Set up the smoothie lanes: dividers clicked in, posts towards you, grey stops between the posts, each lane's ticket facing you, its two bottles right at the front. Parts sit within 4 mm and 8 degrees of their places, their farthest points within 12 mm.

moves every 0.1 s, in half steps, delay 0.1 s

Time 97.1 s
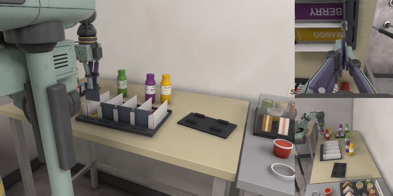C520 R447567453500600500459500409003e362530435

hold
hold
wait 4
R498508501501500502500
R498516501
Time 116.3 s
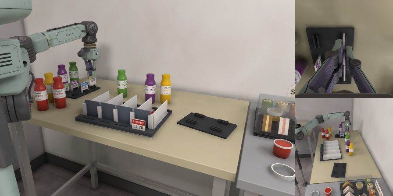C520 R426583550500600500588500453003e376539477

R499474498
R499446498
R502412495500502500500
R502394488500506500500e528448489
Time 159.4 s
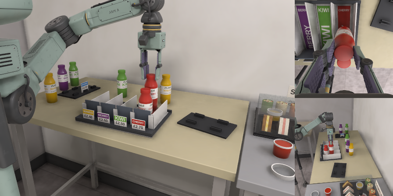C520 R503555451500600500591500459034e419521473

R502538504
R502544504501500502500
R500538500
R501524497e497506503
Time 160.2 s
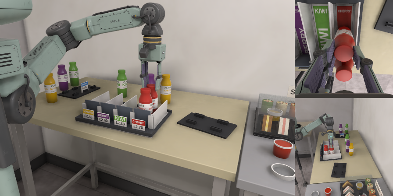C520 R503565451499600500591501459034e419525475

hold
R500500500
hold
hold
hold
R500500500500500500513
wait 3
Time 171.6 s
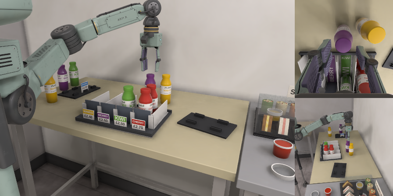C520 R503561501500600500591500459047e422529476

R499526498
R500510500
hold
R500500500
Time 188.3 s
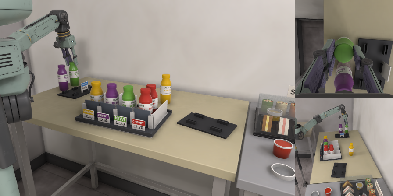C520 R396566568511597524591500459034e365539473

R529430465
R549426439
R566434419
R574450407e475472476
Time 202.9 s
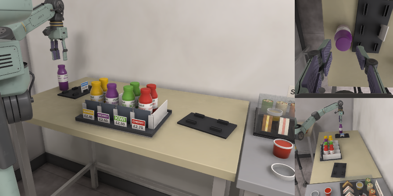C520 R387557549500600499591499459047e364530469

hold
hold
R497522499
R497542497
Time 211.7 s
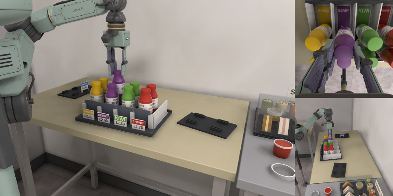C520 R471556465500600500591500459034e384519471

R500538500
R500526500
R500516500
R500506500
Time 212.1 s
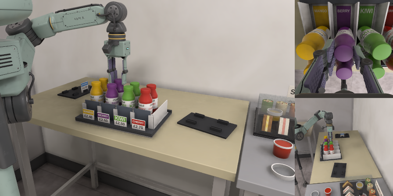C520 R471565465500600500591500459034e383523473

hold
hold
hold
R500500500
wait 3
R500500500500500500513
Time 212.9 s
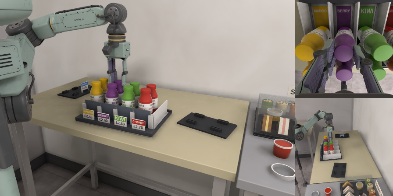C520 R471565465500600500591500459034e383523473

hold
hold
hold
hold
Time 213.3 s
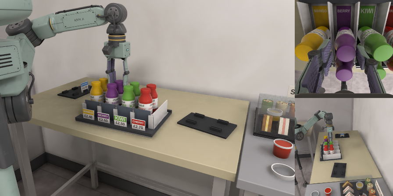C520 R471565465500600500591500459047e383523473

hold
R500494500
R500478500
R501458502501500502540
R504438505501500502540
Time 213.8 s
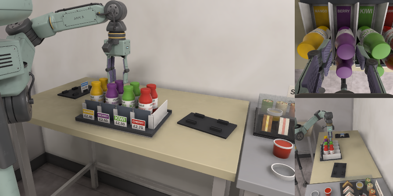C520 R471562465500600500591500459047e383523473

R510426509500500500540
R518424517500500500539e527468487
R521436520e530470488
R522452521500500500500e529478492
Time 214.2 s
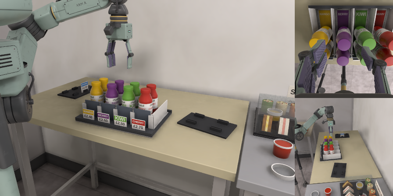C520 R474547468500600500591500459072e388517471

R518470517
hold
hold
hold
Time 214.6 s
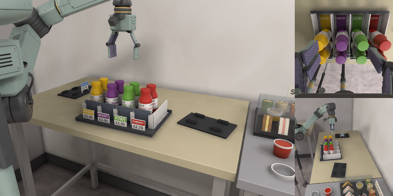C520 R477542471500600500591500459090e393514470

hold
R492516490500500500460
R484530481500500500460
R479540476500500500460
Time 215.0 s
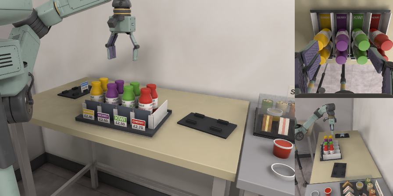C520 R476544469500600500591500459088e392514470

R482544477500500500461
R489548483
R494544490e484514504
R496528495
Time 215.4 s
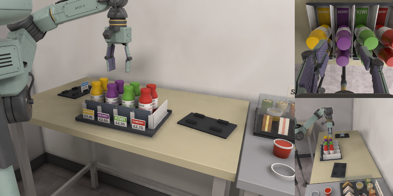C520 R472553465500600500591500459056e387518471

hold
hold
hold
R500518500
R502538499
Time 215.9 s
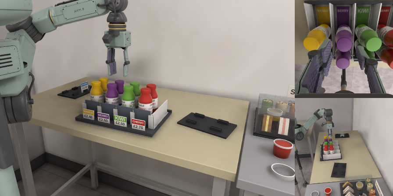C520 R472556465500600500591500459047e385519471

R502546499
R500540500499500498500
R500526500
hold
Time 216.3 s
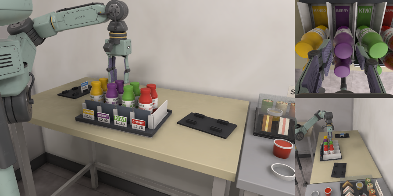C520 R472565465500600500591500459046e384524474

hold
R500498500500500500483
hold
hold
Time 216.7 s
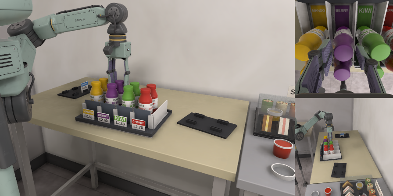C520 R472565465500600500591500459047e384524474

hold
hold
hold
hold
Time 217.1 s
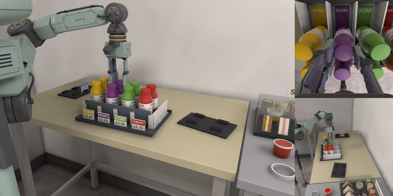C520 R472565465500600500591499459034e384524474

R500500500500500500493
R500500500500500500504
hold
hold
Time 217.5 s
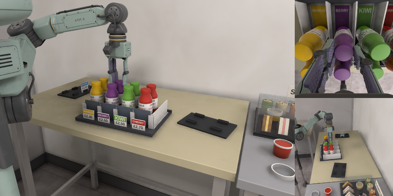C520 R472565465501600500591499459034e384524474

R500498500
R501494502
R497494503
R494498502
R494504502
hold
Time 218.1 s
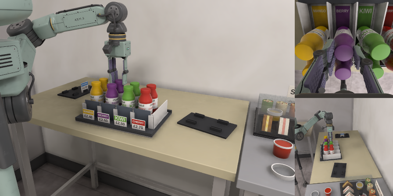C520 R472565465501600500591499459034e383524474

R498504501
hold
hold
hold
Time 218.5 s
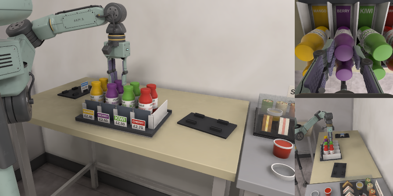C520 R471565465501600500591499459034e383524474

R500502500501500502513
Re501492497
hold
hold
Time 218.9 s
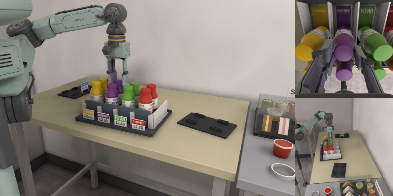C520 R471565465500600500591500459041e383524473

hold
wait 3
R500490500
R500472500
R503450501500500500540
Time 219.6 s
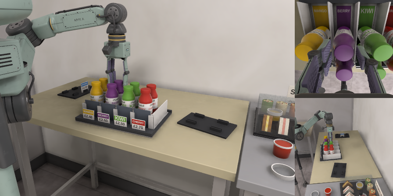C520 R471565465500600500591500459047e383523473

R506432504500500500540
R511426511500500500540e522466485
R518428517500500500540e529466486
R522438521e533474491
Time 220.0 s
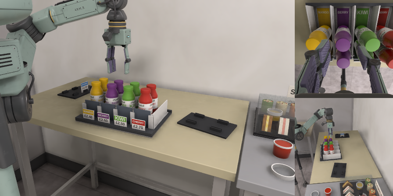C520 R473550467500600500591500459061e388516470

R522454521e532480493
R515474516
R507490506
hold
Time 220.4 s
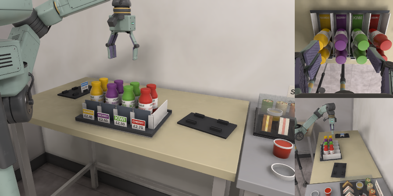C520 R477541471500600500591500459090e393513470

hold
hold
hold
hold
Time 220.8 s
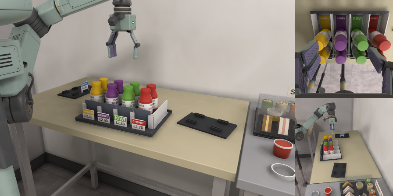C520 R477541471500600500591500459090e392513470

hold
hold
hold
hold
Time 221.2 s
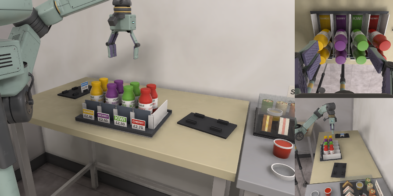C520 R477542471500600500591500459090e392513470

done
